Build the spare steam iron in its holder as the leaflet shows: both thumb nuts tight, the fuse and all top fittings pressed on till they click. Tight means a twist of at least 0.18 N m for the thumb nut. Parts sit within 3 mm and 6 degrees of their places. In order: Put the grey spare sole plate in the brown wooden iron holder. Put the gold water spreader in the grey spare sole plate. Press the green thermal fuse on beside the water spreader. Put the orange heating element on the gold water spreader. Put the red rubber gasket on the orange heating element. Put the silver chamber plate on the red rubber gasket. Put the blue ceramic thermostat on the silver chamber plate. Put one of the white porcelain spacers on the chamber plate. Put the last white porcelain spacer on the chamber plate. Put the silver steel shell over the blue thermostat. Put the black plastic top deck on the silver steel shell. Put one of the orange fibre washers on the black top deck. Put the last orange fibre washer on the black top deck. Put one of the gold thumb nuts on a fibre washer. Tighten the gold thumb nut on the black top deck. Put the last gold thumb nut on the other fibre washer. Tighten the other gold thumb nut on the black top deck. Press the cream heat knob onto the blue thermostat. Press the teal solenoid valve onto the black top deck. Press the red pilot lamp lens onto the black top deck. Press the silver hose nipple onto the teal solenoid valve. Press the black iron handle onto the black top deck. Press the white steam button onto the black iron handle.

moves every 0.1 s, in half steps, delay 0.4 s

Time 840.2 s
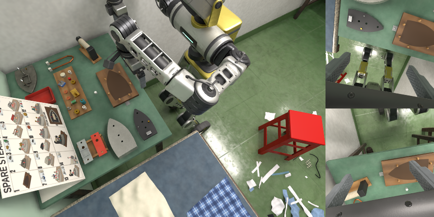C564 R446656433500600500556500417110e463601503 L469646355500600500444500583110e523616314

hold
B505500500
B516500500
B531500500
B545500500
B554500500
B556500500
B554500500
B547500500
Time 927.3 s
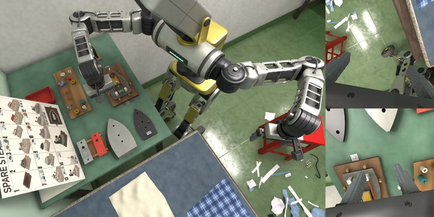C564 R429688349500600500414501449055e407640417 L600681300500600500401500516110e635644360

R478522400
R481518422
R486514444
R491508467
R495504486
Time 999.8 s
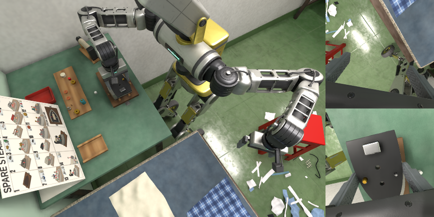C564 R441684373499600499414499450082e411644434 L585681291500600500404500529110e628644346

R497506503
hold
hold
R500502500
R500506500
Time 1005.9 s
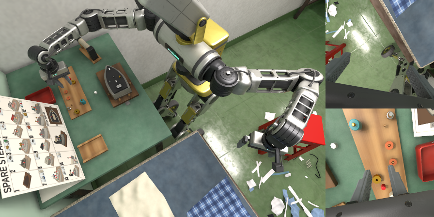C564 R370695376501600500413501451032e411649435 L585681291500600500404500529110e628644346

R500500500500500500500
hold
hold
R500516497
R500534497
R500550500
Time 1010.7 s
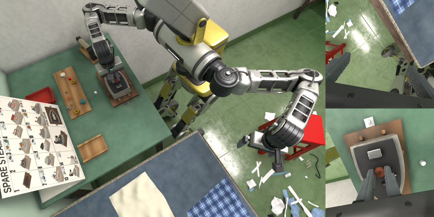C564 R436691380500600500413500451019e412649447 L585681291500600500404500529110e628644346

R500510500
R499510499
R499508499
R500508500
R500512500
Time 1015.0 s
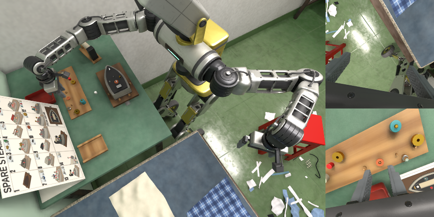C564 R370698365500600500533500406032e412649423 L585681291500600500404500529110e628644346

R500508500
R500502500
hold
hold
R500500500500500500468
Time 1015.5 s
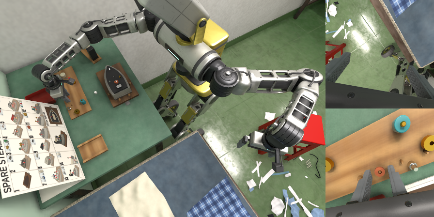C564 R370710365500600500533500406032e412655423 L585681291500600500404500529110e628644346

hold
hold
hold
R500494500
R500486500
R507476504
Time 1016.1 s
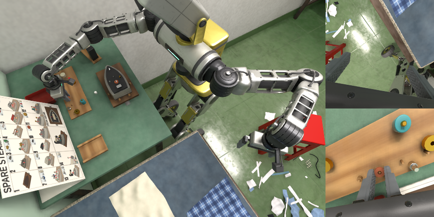C564 R370710365500600500533500406018e412655423 L585681291500600500404500529110e628644346

R519466512
R537462525
R561462539
R579462549
R590462555
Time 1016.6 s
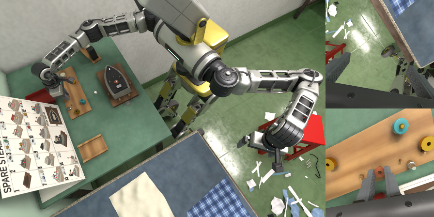C564 R371706366500600500533500406018e412654424 L585681291500600500404500529110e628644346

R594466560
R596468561e514482580
R597468560
R598468561
R593474558
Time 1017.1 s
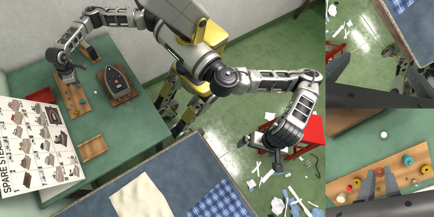C564 R390696378499600500533500406018e411651444 L585681291500600500404500529110e628644346

R583480551
R565492540
R543504528
R525508515
hold
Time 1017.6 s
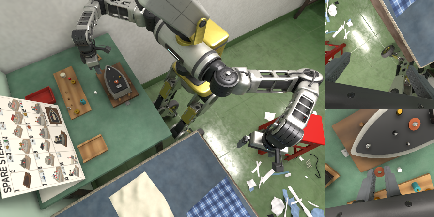C564 R416688394499600500533500406018e416647464 L585681291500600500404500529110e628644346

hold
R500500500
hold
R500502500
R500506500
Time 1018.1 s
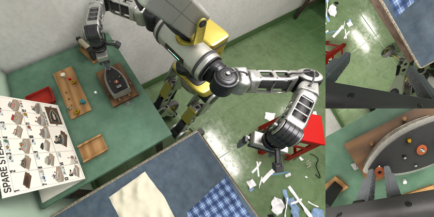C564 R424688399500600500533500406018e419647470 L585681291500600500404500529110e628644346

R500510500
R500510500
R500510500499500501500
R501508499
R501506499
R500506500
R500508500
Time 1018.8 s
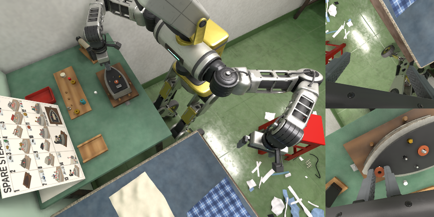C564 R424690399500600500533500406018e419648470 L585681291500600500404500529110e628644346

R501512501
R500512500
R500512500
R500510500
R500508500
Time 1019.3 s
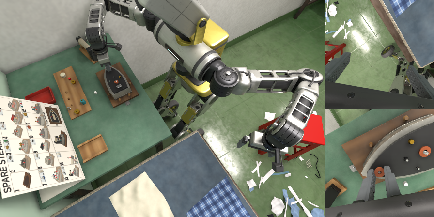C564 R425692399500600500533500406018e420648471 L585681291500600500404500529110e628644346

R500508500
R500500500
hold
hold
hold
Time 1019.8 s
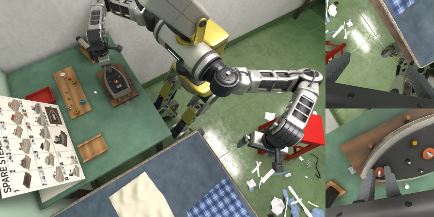C564 R425694399500600500533500406018e420649471 L585681291500600500404500529110e628644346

hold
hold
hold
R500500500500500500515
R500500500500500500510
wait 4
R500498500
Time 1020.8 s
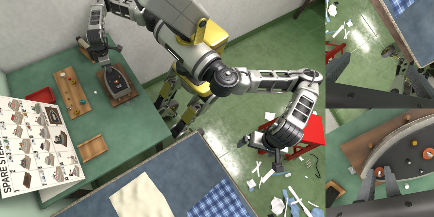C564 R425694399500600500533500406018e420649471 L585681291500600500404500529110e628644346

R500488500
R499476499
R495468491
R488470481
R470482459
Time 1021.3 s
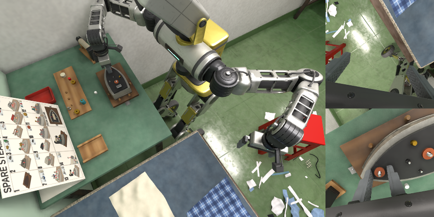C564 R425694399500600500533500406028e420649471 L585681291500600500404500529110e628644346

R453498438
R439510417
R431518406
R428522400
R428524400e486502401
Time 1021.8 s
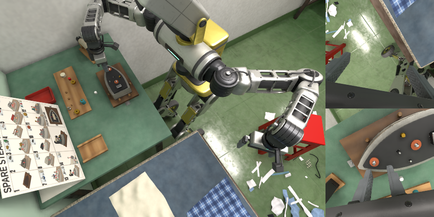C564 R421687395500600500533500406028e417648465 L585681291500600500404500529110e628644346

R427524401e493496399
R428522403
R434520409
R442516423
R457512445
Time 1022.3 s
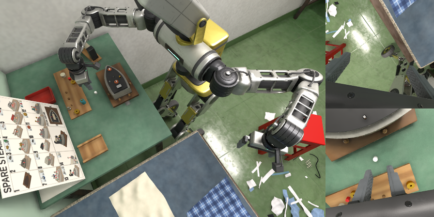C564 R403692369501600500533500405028e411650440 L585681291500600500404500529110e628644346

R473510465
hold
R496500496
hold
hold
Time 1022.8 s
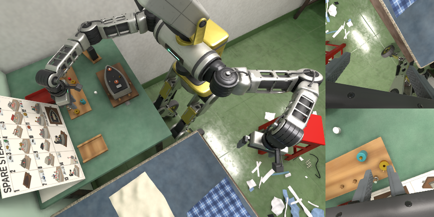C564 R387697347501600500533500406028e414649414 L585681291500600500404500529110e628644346

R500516500500502500509
R500534500
R500550500
R500556500
R500548500
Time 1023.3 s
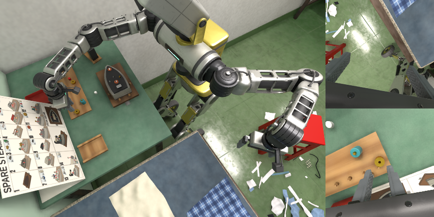C564 R386697345500600500533500406028e414649411 L585681291500600500404500529110e628644346

R500532500
R500516500
hold
hold
R500500500500500500463
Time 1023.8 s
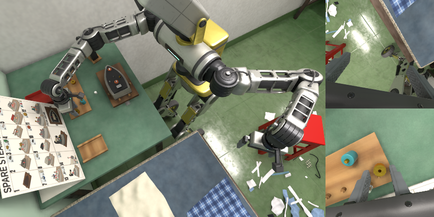C564 R385709345500600500532500405037e415654411 L585681291500600500404500529110e628644346

hold
hold
hold
R500498500
R500488500
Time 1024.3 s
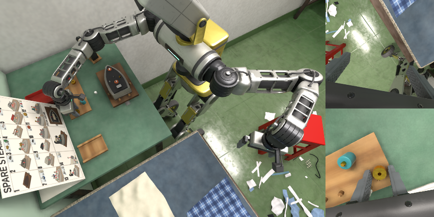C564 R385711345500600500532500405032e415655411 L585681291500600500404500529110e628644346

R501476501
R504464507500498500500
R511456515500496500500
R526456536500494500500
R543458561500488500500
R558462583501484499500
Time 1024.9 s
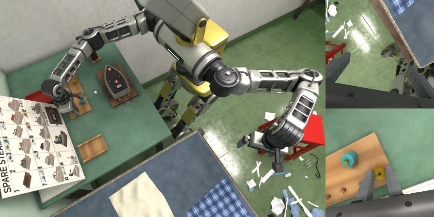C564 R386708346500600500532500405023e415654412 L585681291500600500404500529110e628644346

R568464593501484499500
R573464599501482499500
R575466600500482497500
R575468600502482496500
R573470599503482497500
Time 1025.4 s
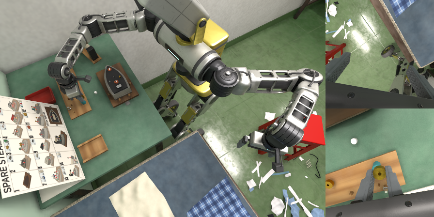C564 R396696361499600500542500409023e411650428 L585681291500600500404500529110e628644346

R568476593501482499500
R560484581501484499500
R545498559501488499500
R529508536501492499500
R514506517
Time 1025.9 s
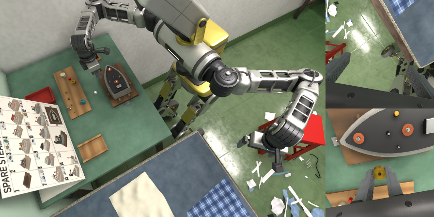C564 R414688385499600500555500417023e414648456 L585681291500600500404500529110e628644346

hold
R500500500
hold
hold
R500504500
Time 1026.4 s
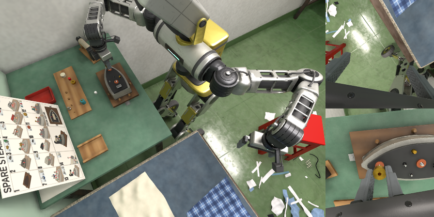C564 R425687399499600500563500422023e419647470 L585681291500600500404500529110e628644346

R500508500
R500510500
R499510499
R500510500
R500508500
R499506501
R500506500
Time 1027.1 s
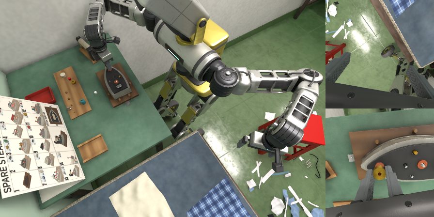C564 R425689399500600500563500422023e419648470 L585681291500600500404500529110e628644346

R500508500
R500506500
R500506500
R500508500
R500500500
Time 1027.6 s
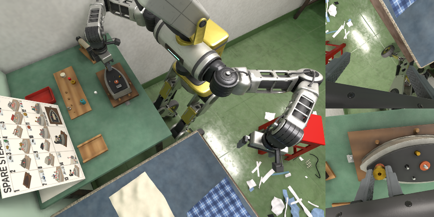C564 R424691399500600500563500422023e419648470 L585681291500600500404500529110e628644346

hold
hold
hold
hold
hold
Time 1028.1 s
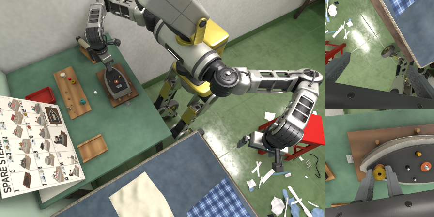C564 R424692399500600500563500422023e420649470 L585681291500600500404500529110e628644346

hold
R500500500500544500500
R500500500500586500500
R501500499500600500500
R501500499500602500500
R501500499500602500500
R501500499500602500500
R501500499500602500500e500494503
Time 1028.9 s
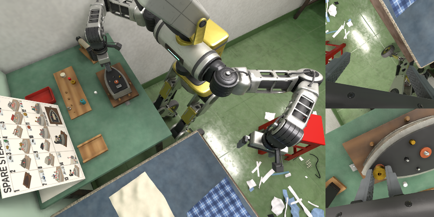C564 R424692400500600500526500403023e420649470 L585681291500600500404500529110e628644346

R500500497500602500500
R500500497500602500500
R500500497500602500500
R500500497500602500500
R500500497499602501500
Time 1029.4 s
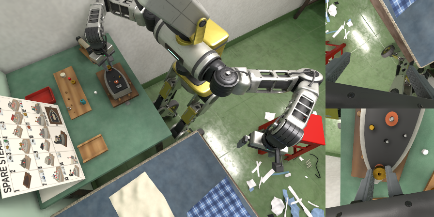C564 R424692400500600500435500424023e420649470 L585681291500600500404500529110e628644346

R500500497499602501500
R500500497500602500500e499492499
R499500496500604500500
R499500496500604500500
R497502497501602501500
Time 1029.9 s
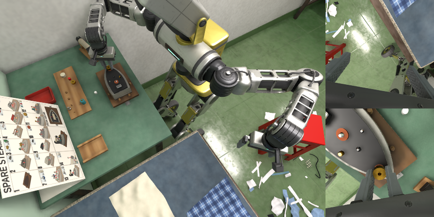C564 R425692400500600500400500501023e420649471 L585681291500600500404500529110e628644346

R499502499501602501500
R499502499501602501500
R499502499501602501500
R499502499501602501500
R499502499501602501500e499494501
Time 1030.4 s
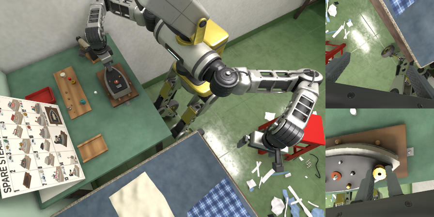C564 R425692400501600500453500588023e420648471 L585681291500600500404500529110e628644346

R499502499501602501500
R497502500500602500500
R497502500500602500500
R497502500501596501500
R500502500500560500500
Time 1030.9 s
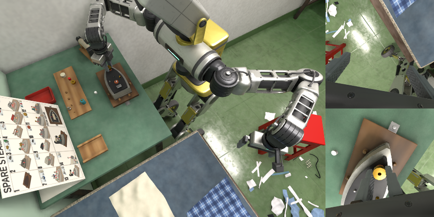C564 R425692399500600500546500589023e420648471 L585681291500600500404500529110e628644346

R500502500500522500500
hold
hold
R500500500
hold
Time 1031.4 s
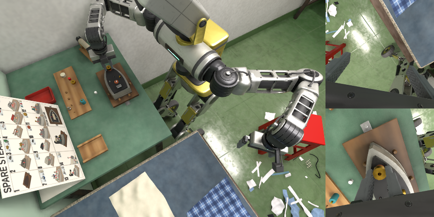C564 R425692399500600500594500535023e420648471 L585681291500600500404500529110e628644346

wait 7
R500500500500500500514
R500500500500500500506
hold
hold
R500500500500476500500
R500500500500434500500
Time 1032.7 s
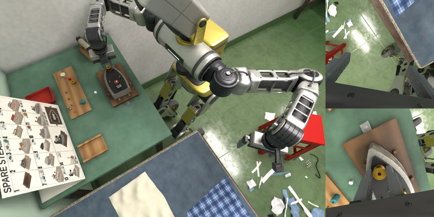C564 R425692399500600500594500533037e420648471 L585681291500600500404500529110e628644346

R500502500500406500500
R499502501500398500500
R499500501500398500500
R500498500500398500500
R501500499500396500500
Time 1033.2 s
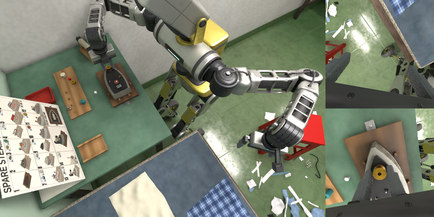C564 R425692399500600500589500546029e420648471 L585681291500600500404500529110e628644346

R500500500500396500500e500496503
R500500500500396500500
R500500500500398500500
R500500500500398500500
R500500500500396500500
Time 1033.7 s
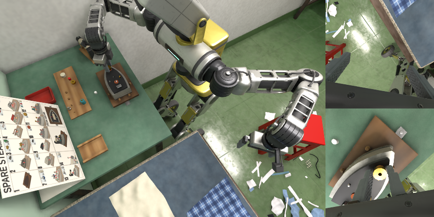C564 R425692399500600500503500600029e420649470 L585681291500600500404500529110e628644346

R500500500500396500500
R500500500499398499500
R500500500499398499500e501494504
R500500500500396500500
R500498500500396500500
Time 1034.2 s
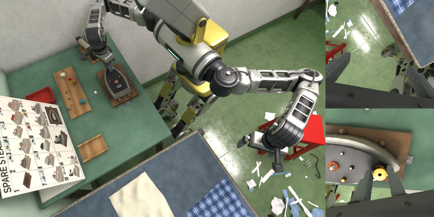C564 R425692399500600500418500558029e419649470 L585681291500600500404500529110e628644346

R500500500500398500500
R500500500500398500500
R500500500500396500500
R500500500500396500500
R500500500500398500500
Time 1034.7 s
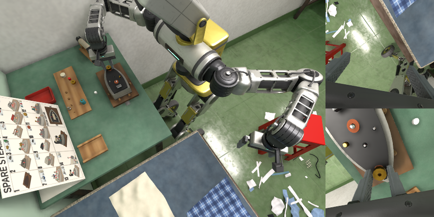C564 R425692399500600500407500464029e419649470 L585681291500600500404500529110e628644346

R500500500500398500500e500496500
R500500500500396500500
R500500500500396500500
R500500500501396499500
R500500500501398499500
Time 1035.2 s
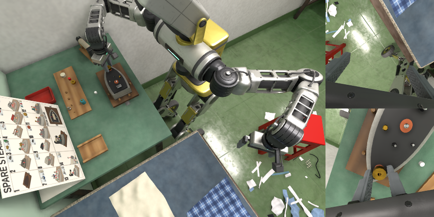C564 R424692399500600500477500403029e420650470 L585681291500600500404500529110e628644346

R500500500500398500500
R500500500500396500500e500496500
R500500500500396500500
R500500500500420500500
R500500500500462500500
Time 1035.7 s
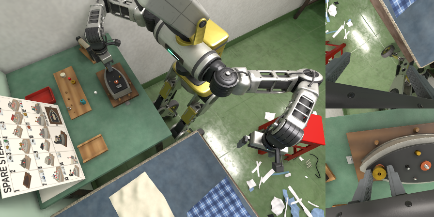C564 R425692399500600500568500427029e419650470 L585681291500600500404500529110e628644346

hold
hold
R500500500500500500471
hold
hold
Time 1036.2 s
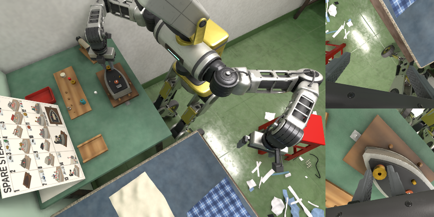C564 R425692399500600500600500493029e419650470 L585681291500600500404500529110e628644346

hold
R500500500500508500500
R500500500500544500500
R500500500500584500500
R500500500500600500500
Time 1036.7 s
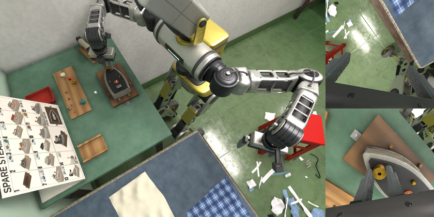C564 R425692399500600500600500495024e419650470 L585681291500600500404500529110e628644346

R500500500500602500500
R500500500500602500500e500494500
R500500500500604500500
R500500500500604500500
R501500499500604500500
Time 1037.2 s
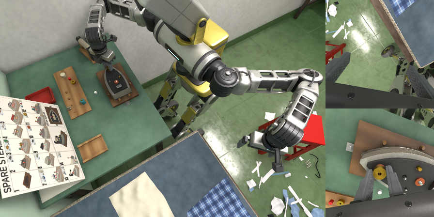C564 R424692399500600500584500445024e419650470 L585681291500600500404500529110e628644346

R501500499500602500500
R501500499500602500500
R501500499500604500500
R501500499500604500500e500494500
R501500499500602500500
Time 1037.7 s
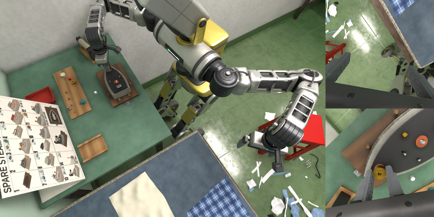C564 R424692399500600500501500400024e420649470 L585681291500600500404500529110e628644346

R501500499500602500500
R500500497500604500500
R500500497500604500500
R500500497500602500500
R500500497500602500500e499494499
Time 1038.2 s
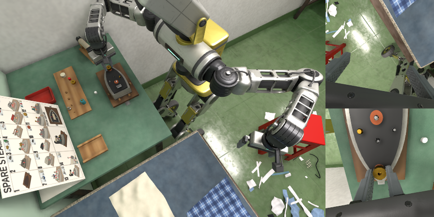C564 R424692400500600500418500443024e420649471 L585681291500600500404500529110e628644346

R500500497500604500500
R500500497500604500500
R499500499500604500500
R499500499500604500500
R499500499500602500500
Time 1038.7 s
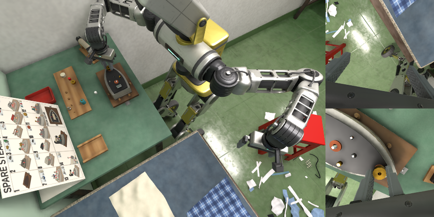C564 R425692400500600500407500536024e420649471 L585681291500600500404500529110e628644346

R499500499500602500500
R499500499500604500500e499494496
R499500499500604500500
R499500499500604500500
R497500500500604500500
